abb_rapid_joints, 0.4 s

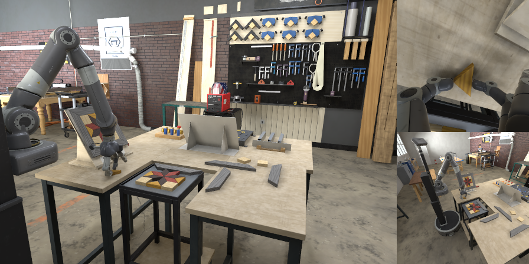R joints 13 28 -14 137 32 18 -86, 395 -154 16, 6 2 -100, 93 35 6, 37, tips 0 -31 158, 30 125 157, 0 29 160, -30 124 157. Torso joints 800. Base. Camera -595 -1055 543, 90 38 -24, 39 -92 1
MoveAbsJ [13.2,28.4,-14.1,137.2,32.0,17.8,-85.8], vmax, fine, tool0;
g_MoveTo 37.2;
Set_thumb [0.0,-31.3,157.6];
Set_index [30.3,124.9,156.8];
Set_middle [0.0,29.2,160.1];
Set_ring [-30.3,124.2,157.5];
Set_torso [800.3];
Set_base [0.0,0.0,0.0];

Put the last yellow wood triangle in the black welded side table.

MoveAbsJ [13.4,28.0,-13.8,137.4,32.3,17.4,-85.9], vmax, fine, tool0;
g_MoveTo 31.9;
Set_thumb [0.0,-30.7,157.6];
Set_index [30.3,121.9,159.3];
Set_middle [0.0,24.9,159.4];
Set_ring [-30.3,121.7,159.4];
